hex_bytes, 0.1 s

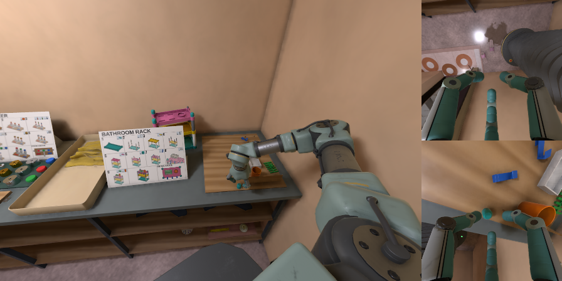R 151 616 471, 16 96 22, 99 -16 -1, 44, tips 0 -30 146, 26 15 147, -26 15 147. L -419 326 -12, 0 100 0, 86 0 50, 34, tips 0 25 146, 21 -12 147, -21 -13 147. Base. Head -30 37. Camera 686, 0 61 79, 100 0 0

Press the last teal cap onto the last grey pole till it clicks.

800800800800800800B16800800800800800800800800800800800800800800800C30800800800800800800800800800800800800800800
